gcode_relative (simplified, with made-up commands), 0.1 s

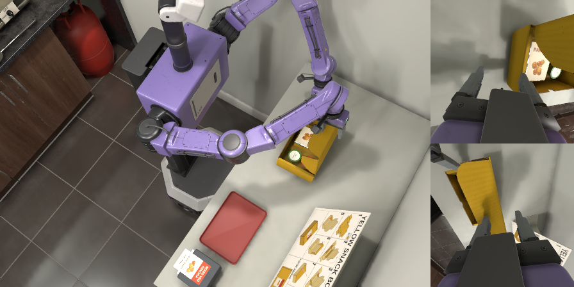R 581 81 263, 18 -1 -98, 98 -3 18, 56. L 498 255 73, 24 -30 -92, -12 -95 28, 78. Base. Camera 607 -582 1531, -26 31 -91, 87 50 -8

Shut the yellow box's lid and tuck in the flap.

T1 G91 G1 X-14.8 Y1.5 Z-12.6 A0.0 B2.7 C0.0 S52.8
T2 G91 G1 X0.0 Y0.0 Z0.0 A0.0 B0.0 C0.0 S77.6
